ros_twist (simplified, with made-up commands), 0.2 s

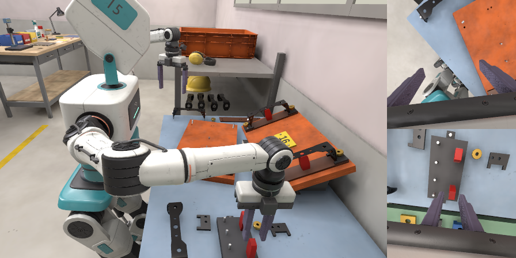R 524 -417 964, 0 0 -100, 100 1 0, 35. L 270 330 1109, 0 0 -100, 87 -50 0, 128. Base. Camera 328 -824 1497, 5 88 -47, 100 -3 4

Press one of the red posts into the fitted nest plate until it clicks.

right_twist: {linear: {x: -0.001, y: -0.002, z: -0.009}, angular: {x: 0.00, y: 0.00, z: 0.00}}
right_gripper: {position: 0.035}
left_twist: {linear: {x: 0.000, y: 0.000, z: 0.000}, angular: {x: 0.00, y: 0.00, z: 0.00}}
left_gripper: {position: 0.128}
cmd_vel: {linear: {x: 0.000, y: 0.000}, angular: {z: 0.00}}
